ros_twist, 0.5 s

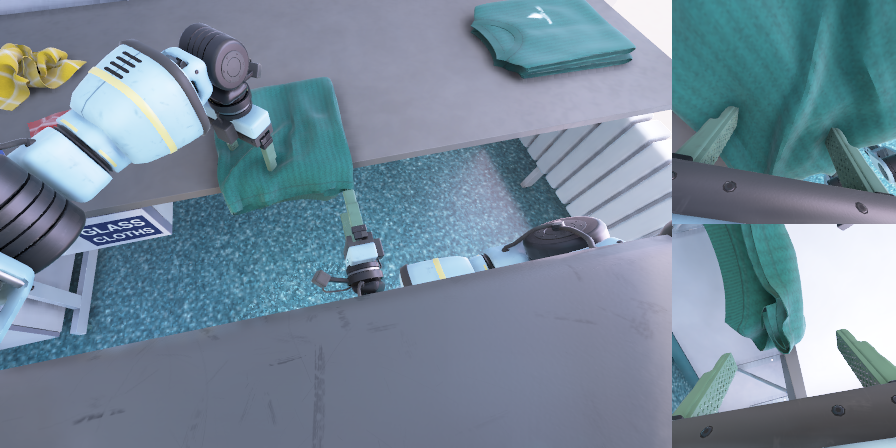R 479 -96 728, 99 1 13, -13 0 99, 102. L 620 76 774, 1 0 -100, -68 -73 -1, 90. Base. Head -12 63. Camera 188 -13 1252, 44 -9 -89, -20 -98 0

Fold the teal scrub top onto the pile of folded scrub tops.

right_twist: {linear: {x: 0.044, y: 0.008, z: -0.032}, angular: {x: 0.01, y: -0.53, z: 0.00}}
right_gripper: {position: 0.108}
left_twist: {linear: {x: 0.000, y: 0.000, z: 0.000}, angular: {x: 0.00, y: 0.00, z: 0.00}}
left_gripper: {position: 0.090}
cmd_vel: {linear: {x: 0.000, y: 0.000}, angular: {z: 0.000}}
head: {pan: 0.00, tilt: 0.00}
